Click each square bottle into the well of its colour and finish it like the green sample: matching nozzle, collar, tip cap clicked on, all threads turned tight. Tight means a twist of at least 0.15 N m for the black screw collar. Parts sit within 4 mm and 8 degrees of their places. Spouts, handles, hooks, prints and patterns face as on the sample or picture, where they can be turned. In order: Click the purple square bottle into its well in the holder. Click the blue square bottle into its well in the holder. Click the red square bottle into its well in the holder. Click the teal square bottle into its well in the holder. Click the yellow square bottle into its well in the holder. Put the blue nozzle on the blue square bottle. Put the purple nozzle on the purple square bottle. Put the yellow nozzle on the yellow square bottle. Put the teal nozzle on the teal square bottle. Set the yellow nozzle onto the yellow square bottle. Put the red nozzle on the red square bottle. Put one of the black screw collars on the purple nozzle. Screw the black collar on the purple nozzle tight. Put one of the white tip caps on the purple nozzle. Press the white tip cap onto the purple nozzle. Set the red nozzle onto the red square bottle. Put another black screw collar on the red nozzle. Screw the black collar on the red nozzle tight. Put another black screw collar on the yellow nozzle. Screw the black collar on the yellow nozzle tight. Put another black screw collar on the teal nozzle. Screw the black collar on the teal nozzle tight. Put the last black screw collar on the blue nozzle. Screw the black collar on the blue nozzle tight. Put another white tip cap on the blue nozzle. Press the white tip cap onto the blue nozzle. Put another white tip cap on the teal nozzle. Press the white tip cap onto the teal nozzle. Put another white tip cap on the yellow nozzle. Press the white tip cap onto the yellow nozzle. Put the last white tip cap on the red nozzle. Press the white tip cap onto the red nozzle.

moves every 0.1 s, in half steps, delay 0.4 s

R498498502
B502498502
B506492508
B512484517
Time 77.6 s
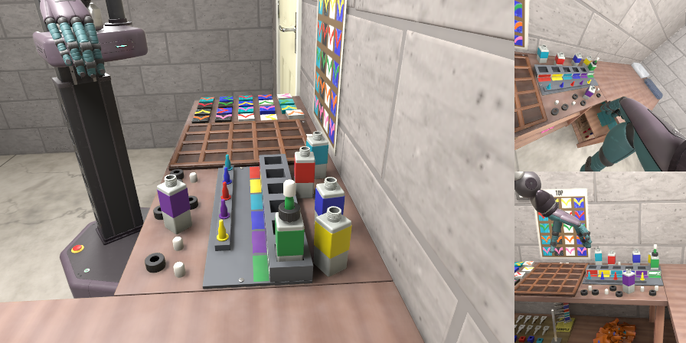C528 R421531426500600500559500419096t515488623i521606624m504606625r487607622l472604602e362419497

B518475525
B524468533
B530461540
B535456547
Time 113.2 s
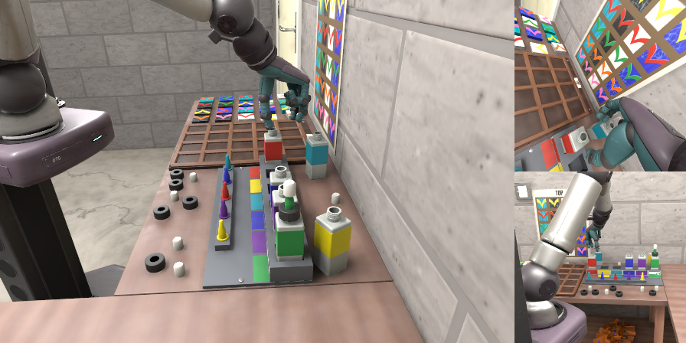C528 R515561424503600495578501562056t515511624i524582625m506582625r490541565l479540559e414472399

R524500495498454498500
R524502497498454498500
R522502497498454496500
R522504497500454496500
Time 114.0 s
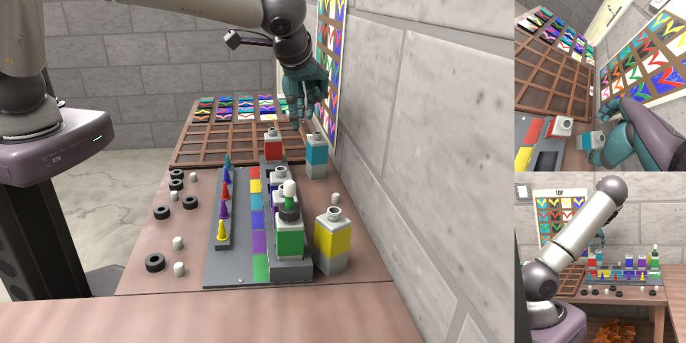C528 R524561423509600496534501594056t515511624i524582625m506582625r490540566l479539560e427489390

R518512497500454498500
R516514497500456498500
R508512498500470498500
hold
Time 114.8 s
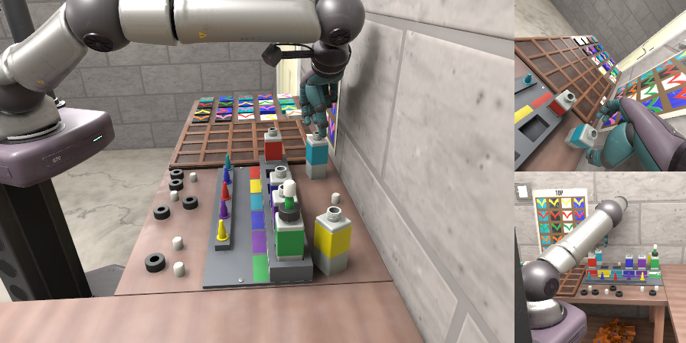C528 R531565422513599502481500598056t515511624i524582625m506582625r490540566l479539560e446510396

R500534502
R500548502i500495500m500495500
R498544500t500504500i500495500m500495500
R498530498t500504500i500495500m500495500
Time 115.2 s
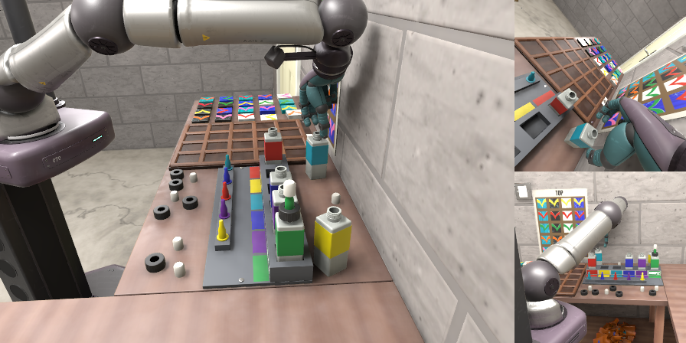C528 R531565422514599502480500598056t515511624i524582625m506582625r490540566l479539560e446510396

R498516498i500495500m500495500
R498506500t500504500i500495500m500495500
R498502500i500495500m500495500
Rt500504500i500495500m500495500
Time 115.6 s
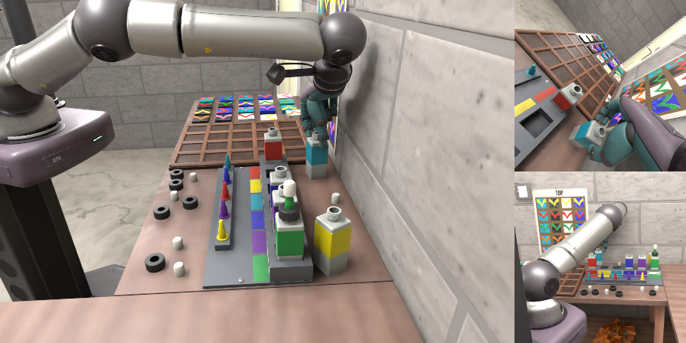C528 R532573422513599502480500598040t515518624i524574625m506574625r490540566l479539560e446512395

Rt500502500i500498500m500499500
R498502498t501511498i499496498m500497498r500500498l500501498
Rt501518496i499493498m500493497r500500497l501500497
Rt502520495i499491498m500491497l501501497
Rt502520495i499489498m500490497r500500497l501501497
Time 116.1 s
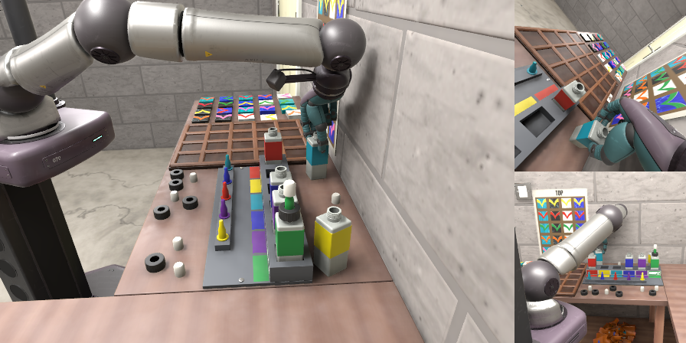C528 R532574422514599502480500598033t515520624i524568626m506568626r490540566l479539560e446513395

Rr500500497
Rr500500497l500500498
Rr500500497l500500498
R496496500
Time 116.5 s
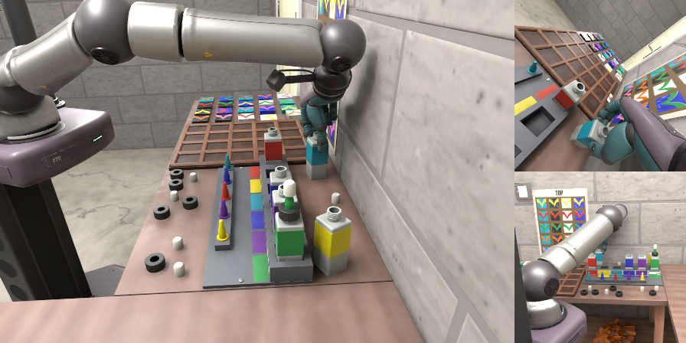C528 R532574422514599502480500598031t515523624i524568625m506569625r490540563l479539557e446513395

R496480498500508500500r500501497l500501498
R496462498500518500500
R492454494500530500500
R487458491500538500500r499501499l500501499
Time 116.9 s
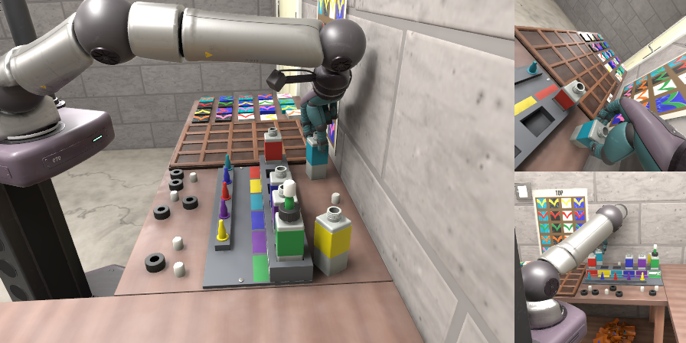C528 R532574422514599502480500598030t515522624i524568626m507568625r491540559l479540554e446513395

R483468483500544500500
R481474479502546498500
R479480477502548498500r500501499
R477482475500548498500
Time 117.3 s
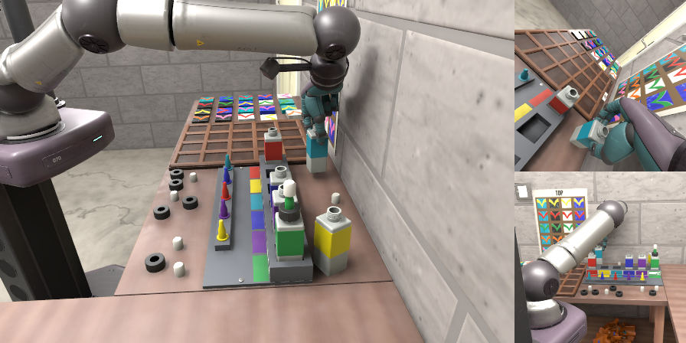C528 R531568421513599501492501600030t515522624i524568626m507568625r491541557l479541552e444509394

R477486475500548500500
R476486473500546500500
R476488473500546500500
R478490473500546500500
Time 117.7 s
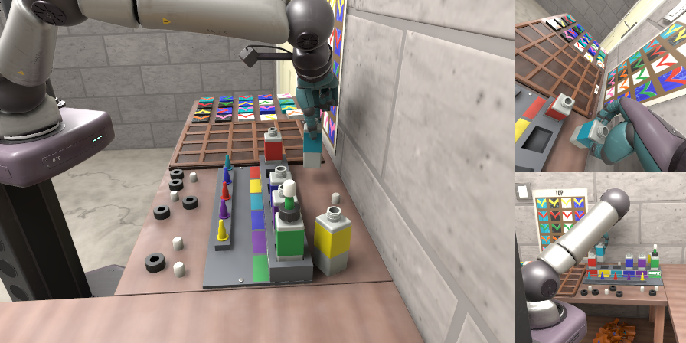C528 R528564417514599497523500597030t515522624i524568626m507568625r490542556l478542551e432496388

R476492473500546500500
R477492475500546500500
R476494473500546498500
R476494473500548498500
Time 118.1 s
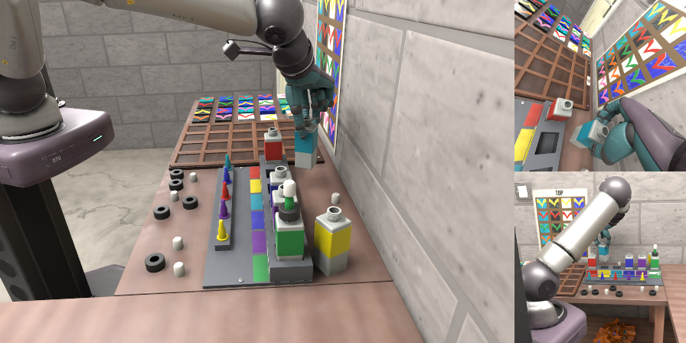C528 R524562412512599493549500587030t515522624i524568626m507568625r490542556l478542551e423487388

R476496471500548500500
R476496471500548500500
R476496473500546500500
R476496473500546500500
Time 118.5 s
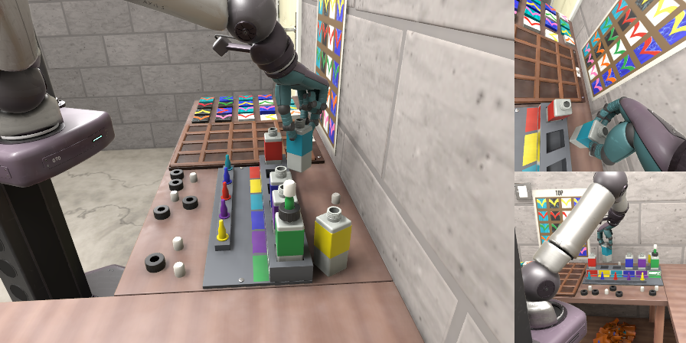C528 R521561409510599491568500573030t515522624i524568626m507568625r490542556l478542551e417480390

R476498473498546500500
R476500473498546500500
R476500473498546500500
R478502473500546500500
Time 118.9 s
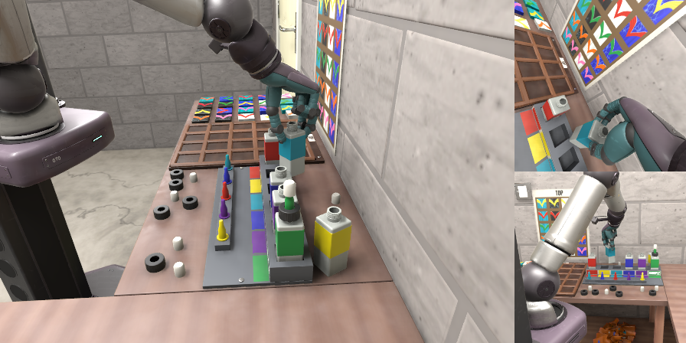C528 R517561404507599488586500551030t515522624i524568626m507568625r490542556l478542551e412473396

R481508475500544500500
R483514479500538500500
R487512487498526500500
hold
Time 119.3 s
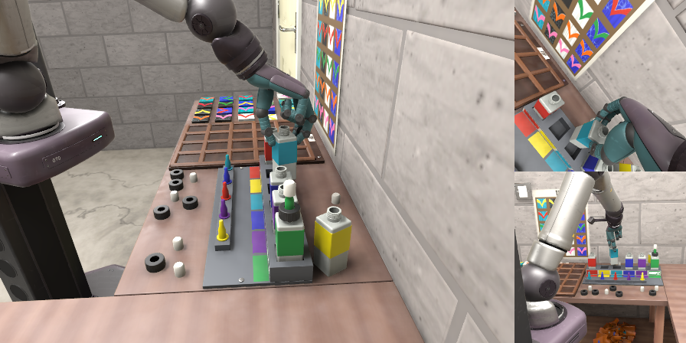C528 R513561398503599486598500522030t515522624i524568626m507568625r490542556l478542551e409466407

hold
Rt503520495m499491497r500501500
hold
hold
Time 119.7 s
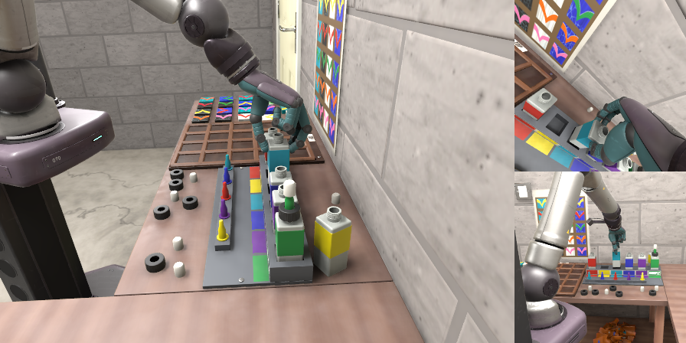C528 R511564396500599486600500504030t515522624i524568626m507568625r490542556l478542551e410465414

R498502498502502500500
R500506498504504498500
R500512498
R498516498504502500500
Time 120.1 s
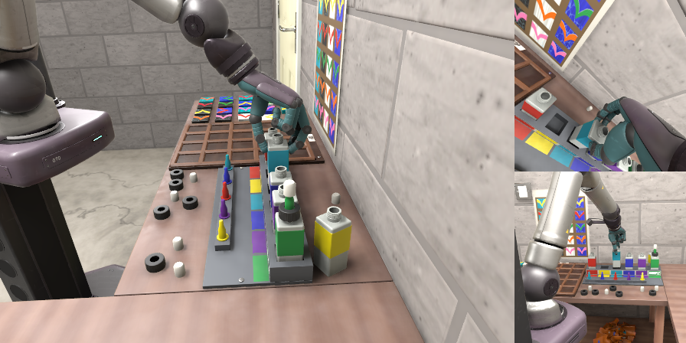C528 R510564396500599485600500504030t516522624i524568626m506568625r490543556l478542551e410465414

R498524500502500500500
R498528498
R498524500
hold
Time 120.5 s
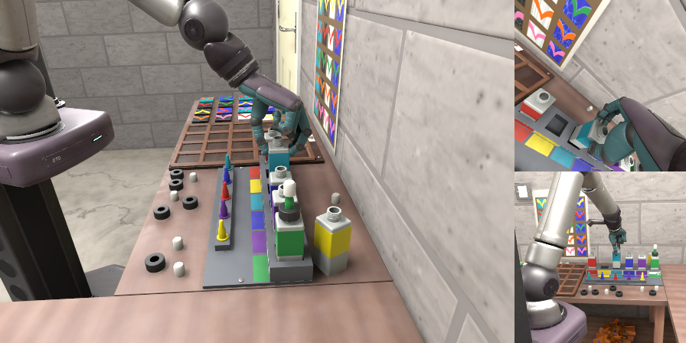C528 R511565395501599487600500502030t516522624i524568626m506568625r490543556l478542551e410465414

hold
hold
R498506500t502524493i498487496m500489496
R498514500t504536486i497481493m499483493
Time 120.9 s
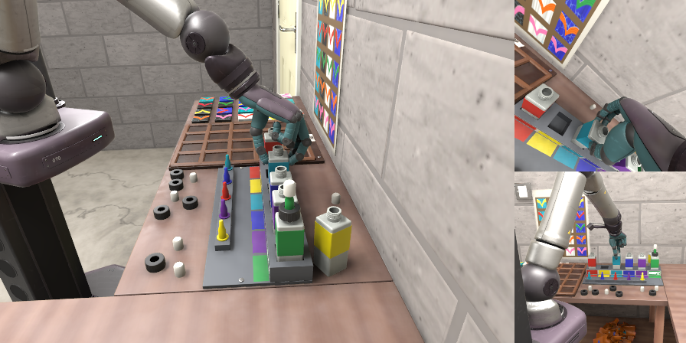C528 R511570395500599488600500502030t516522624i524568626m506568625r490543556l478542551e412466412

R498524500t504540484i497479492m499481492
R498530500t504541483i497478492m499480492
R498534500
R498542500t505541483
R498542500
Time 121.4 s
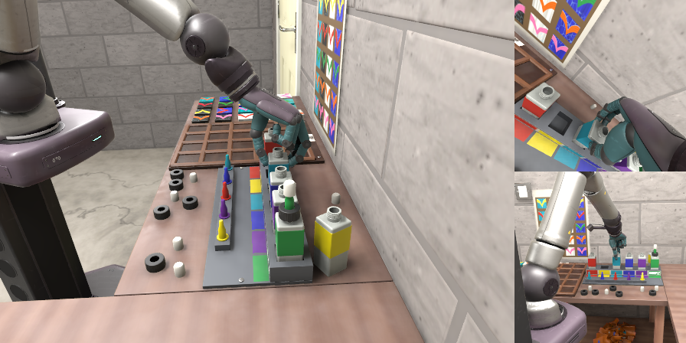C528 R511571395501599488600500502030t516523624i524568625m506568625r490543556l478542551e413467412

hold
hold
R496538498
hold
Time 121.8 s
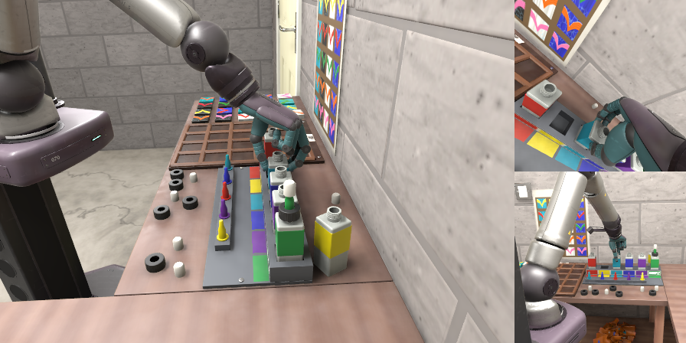C528 R511573395502599487600499502029t514522624i524566625m506566624r490543556l478542551e414468411

R496534498t505541484i498482494m500484493
R496520498t504538486i498484495m500485494
R496504498t504536488i498485496m500486496
R496496500t504535489m500487496
R496492500t504533490i498486496
R496492500t503532490
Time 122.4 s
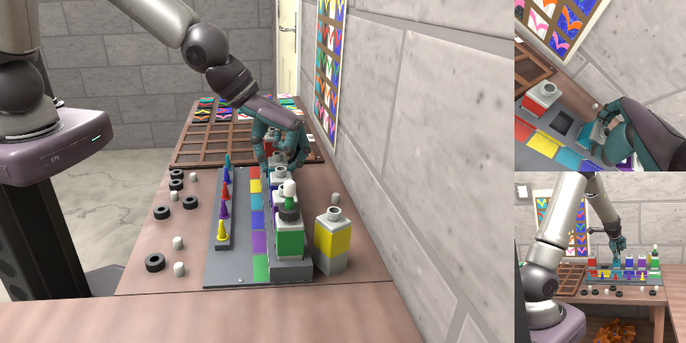C528 R511573395502599487600498502029t514521624i524565624m506565623r490543556l478542551e415468411

Rm499487495
Rt502531490
Ri498486496
hold
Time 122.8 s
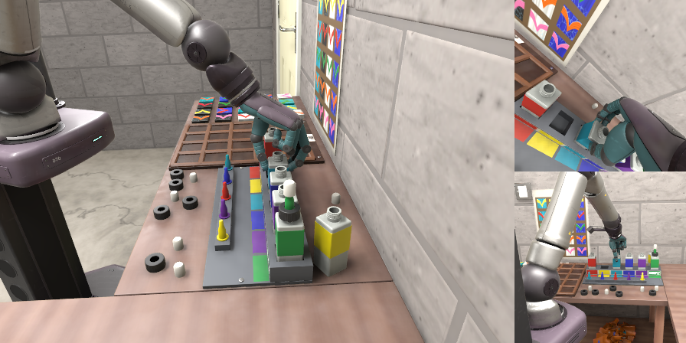C528 R511572395501599488600500502030t515521624i524566625m507566624r490543556l478542551e414468412

Rt502523494i499489497m500490496
Rt500508499i500496499m500496499
R498494500500498500500t500499500i500501500m500501500
Rt500497500i500503500m500503500
R498492500500502502500t500496500i500505500m500505500
R498474496500508502500t500488499i499515500m500515500r500498503l501498502
R501456490498514500500t500492500i500513500m500513500r500499503l500499503
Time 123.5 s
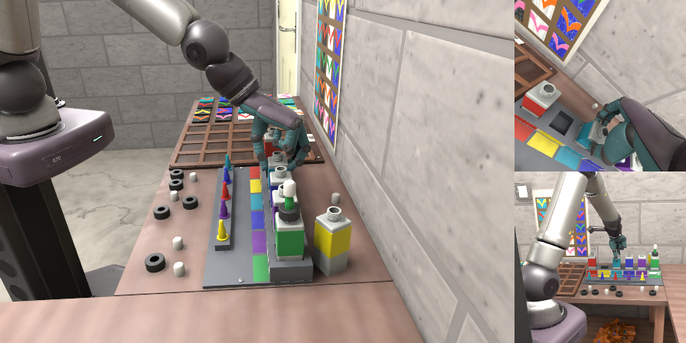C528 R511572395501599488600499502032t515520625i524567625m507567625r490543556l478542551e413467411

R507448474500526500500t500496500i500508500m500508500r500498507l500498506
R514452459502534500500
R521464445506542500500t500501500r500500504l500500503
R525474439506544500500t500501500r500500502l500500502
